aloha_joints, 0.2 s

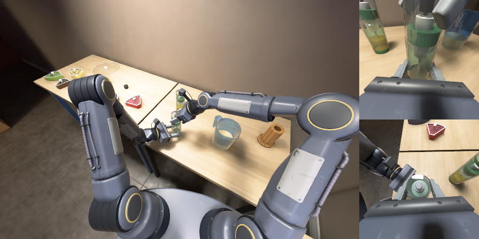R joints -7 42 31 96 -12 29 139, 477 122 151, 15 65 -74, 97 -22 0, 55. L joints 8 44 -14 123 108 59 4, 479 113 38, 58 -74 -34, -78 -62 0, 55. Torso joints 512. Camera 47 15 661, 63 12 -77, 19 -98 0
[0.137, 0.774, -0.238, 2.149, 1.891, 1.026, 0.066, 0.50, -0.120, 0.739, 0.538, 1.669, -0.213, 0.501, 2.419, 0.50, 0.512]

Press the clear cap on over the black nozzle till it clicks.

[0.131, 0.764, -0.240, 2.154, 1.888, 1.015, 0.074, 0.39, -0.116, 0.736, 0.544, 1.664, -0.207, 0.514, 2.407, 0.39, 0.511]
